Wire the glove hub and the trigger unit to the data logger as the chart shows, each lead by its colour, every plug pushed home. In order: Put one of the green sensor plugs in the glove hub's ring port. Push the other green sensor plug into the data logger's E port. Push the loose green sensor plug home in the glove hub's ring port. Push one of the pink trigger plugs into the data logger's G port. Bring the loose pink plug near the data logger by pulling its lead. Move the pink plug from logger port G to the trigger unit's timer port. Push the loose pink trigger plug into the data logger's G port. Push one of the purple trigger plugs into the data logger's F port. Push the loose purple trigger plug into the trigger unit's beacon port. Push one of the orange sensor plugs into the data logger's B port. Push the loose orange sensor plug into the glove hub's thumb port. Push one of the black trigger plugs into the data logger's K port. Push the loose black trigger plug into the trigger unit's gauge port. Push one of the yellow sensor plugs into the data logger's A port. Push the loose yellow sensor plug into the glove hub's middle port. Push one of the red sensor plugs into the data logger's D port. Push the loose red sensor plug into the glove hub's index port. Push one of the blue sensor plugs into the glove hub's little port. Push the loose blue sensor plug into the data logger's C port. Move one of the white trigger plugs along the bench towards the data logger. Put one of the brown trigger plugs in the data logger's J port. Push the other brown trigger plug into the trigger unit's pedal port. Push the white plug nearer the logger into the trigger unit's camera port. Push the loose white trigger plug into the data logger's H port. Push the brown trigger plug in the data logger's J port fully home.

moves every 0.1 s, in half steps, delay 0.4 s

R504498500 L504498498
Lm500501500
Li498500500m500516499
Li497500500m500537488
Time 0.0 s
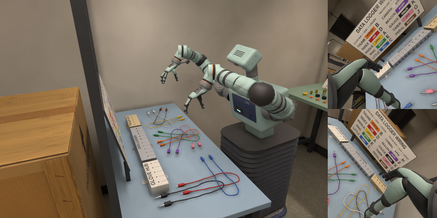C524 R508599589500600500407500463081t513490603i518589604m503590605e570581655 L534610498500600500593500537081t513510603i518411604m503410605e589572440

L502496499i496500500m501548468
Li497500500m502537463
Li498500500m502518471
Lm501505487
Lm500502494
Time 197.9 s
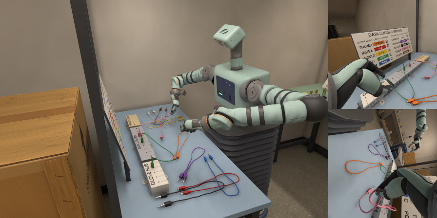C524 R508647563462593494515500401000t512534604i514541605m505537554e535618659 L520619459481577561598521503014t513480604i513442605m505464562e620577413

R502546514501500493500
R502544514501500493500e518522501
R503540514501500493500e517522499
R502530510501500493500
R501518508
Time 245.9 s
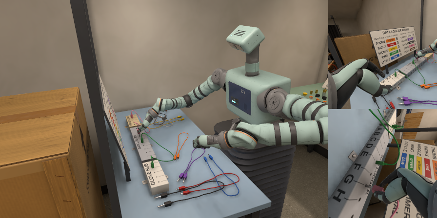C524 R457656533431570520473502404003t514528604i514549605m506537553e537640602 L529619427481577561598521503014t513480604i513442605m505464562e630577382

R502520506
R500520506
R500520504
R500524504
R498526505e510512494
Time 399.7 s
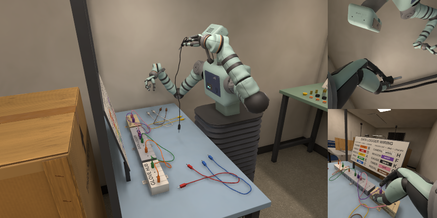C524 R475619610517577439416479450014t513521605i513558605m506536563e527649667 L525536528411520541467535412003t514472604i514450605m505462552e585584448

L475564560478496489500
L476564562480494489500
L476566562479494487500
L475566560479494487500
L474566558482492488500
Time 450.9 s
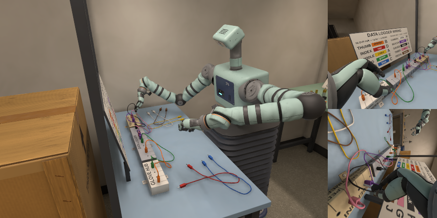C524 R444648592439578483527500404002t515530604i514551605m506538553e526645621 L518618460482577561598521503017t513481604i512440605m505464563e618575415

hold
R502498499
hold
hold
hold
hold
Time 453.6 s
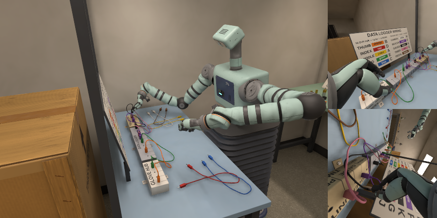C524 R442645593426560470530489405002t512530604i514551605m506538553e530649618 L518618461482577561598521502017t513481604i512440605m505464563e618575415

R498492516t505522490
R496516510
R496534500
R496544491
R497544486e508516471
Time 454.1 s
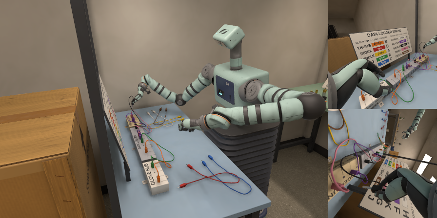C524 R442635597426560470530489405002t513529604i514551605m506538553e527645623 L518618461482577561598521503017t513481604i512440605m505464563e618575415

R498542486
R500538485
R503532486
R504522490
R501512493
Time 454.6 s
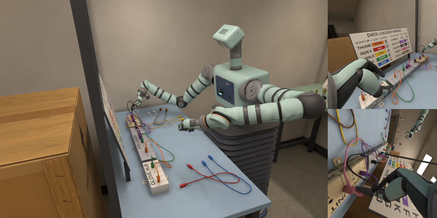C524 R441646595426560469530489405002t514530604i514551605m506538553e529649618 L518618461482577561598521503017t513481604i512440605m505464563e618575415

R501506497
hold
hold
R503496501
hold
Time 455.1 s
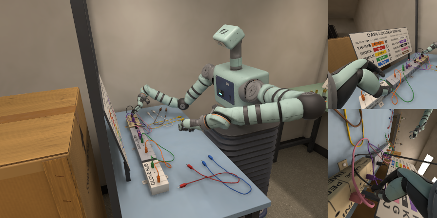C524 R441653592426560470530489405002t514530604i514551605m506538553e531651615 L518618461482577561598521502017t513481604i512440605m505464563e618575415

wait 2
R507496501
R512496504
R520498507
R526498506
R529498501
R527496493
R524498486e514512488
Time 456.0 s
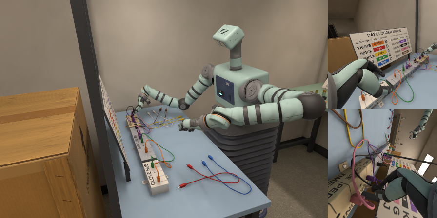C524 R443652592426560470530489405002t514530604i514551605m506538553e533652616 L518618460482577561598521502017t513481604i512440605m505464563e618575415

R521498483
R515498485
R510496492
R500496500
R488496507
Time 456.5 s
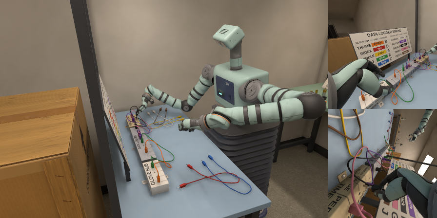C524 R450653590426560470530489405002t514530604i514551605m506538553e539656615 L518618461482577561598521502017t513481604i512440605m505464563e618575415

R477494514
R474492515
R473492513
R477494512
R482494508
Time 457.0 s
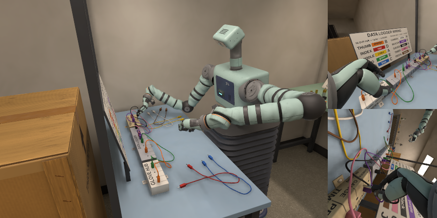C524 R449652589426560469530489405002t514530604i514551605m506538553e537655615 L519618461482577561598521502017t513481604i512440605m505464563e618575415

R489494505
hold
hold
hold
hold
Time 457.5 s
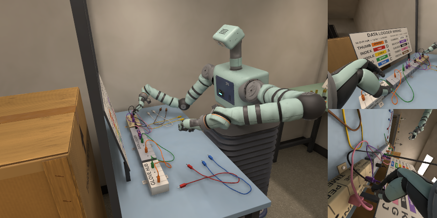C524 R442652592426560469530488405002t514530604i514551605m506538553e532651616 L518618461482577561598521503017t513481604i512440605m505464563e618575415

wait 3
R500498500505500496500
R497500499510500492500
R496502500513500488500
R497504497512500487500
R497504497509500490500e484488493
R497502497
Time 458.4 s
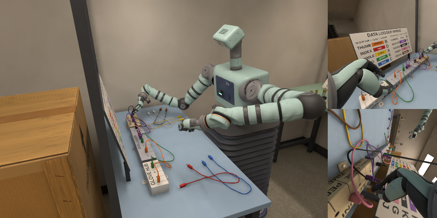C524 R442652592427562471529491405002t514530604i514551605m506538553e531650617 L518618461482577561598521502017t513481604i512440605m505464563e618575415

R498502496
R500504496
R502506499
R503506503
hold
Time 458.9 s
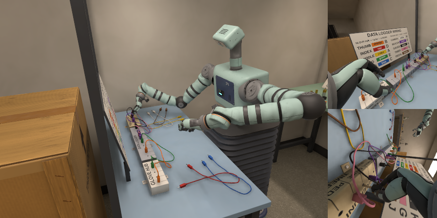C524 R440654591433570476529495404002t514530604i514551605m506538553e528648616 L518618460482577561598521503017t513481604i512440605m505464563e618575415

hold
hold
hold
R501498502
hold
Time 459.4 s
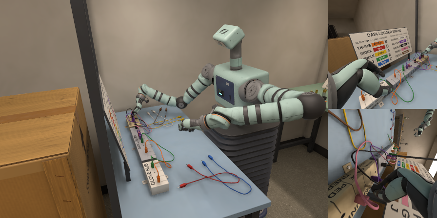C524 R440655591432570476529495404002t514530604i514551605m506538553e528648616 L518618461482577561598521502017t513481604i512440605m505464563e618575415

hold
hold
R502502499t504530484i505469482
R502506499t505532483i506468481
R501510502t505533482i506467480
R499514503
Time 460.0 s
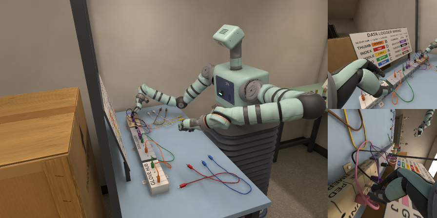C524 R440656591432570476529495404002t514530604i514551605m506538553e528648616 L518618461482577561598521502017t513481604i512440605m505464563e618575415

R499518503
R499520503
R499522503
R499526503
R498528505
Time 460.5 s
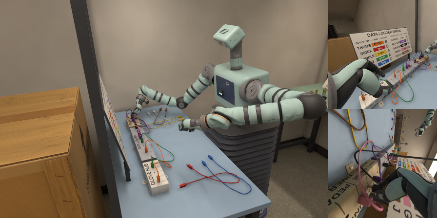C524 R440658591432569476529495404002t513530604i513551605m506538553e529648615 L519618460482577561598521503017t513481604i512440605m505464563e618575415

R497522503
R499514503t505534481
hold
hold
R497512503
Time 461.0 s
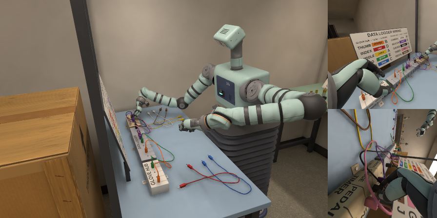C524 R440662591432569476529495404001t512530604i513551605m506538553e529649615 L519618460482577561598521503017t513481604i512440605m505464563e618576415

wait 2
R497510503
R499506503
R499498503
R501492502
R502490504502500499500
R503490503
